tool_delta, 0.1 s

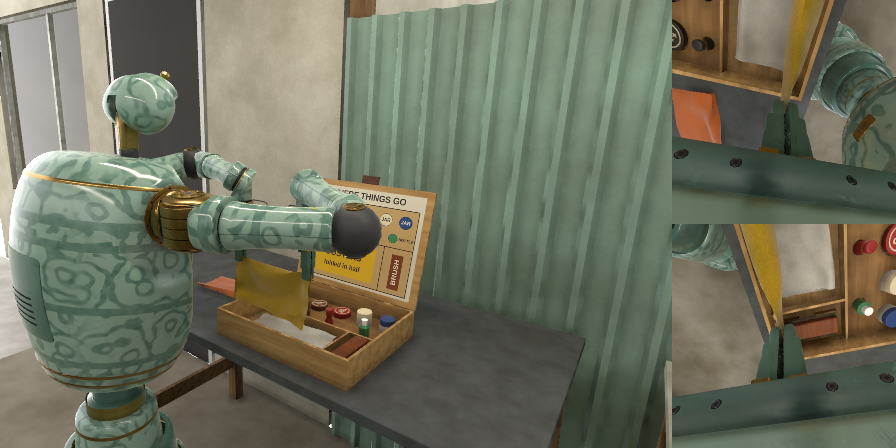R -55 370 1006, -1 100 1, 58 0 81, 3. L -244 372 1138, 0 100 1, -58 1 -82, 3. Base. Camera 599, 1 23 97, 100 -4 0

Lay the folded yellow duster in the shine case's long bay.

R489497508500500500498 L510503508500501500503 B500500500
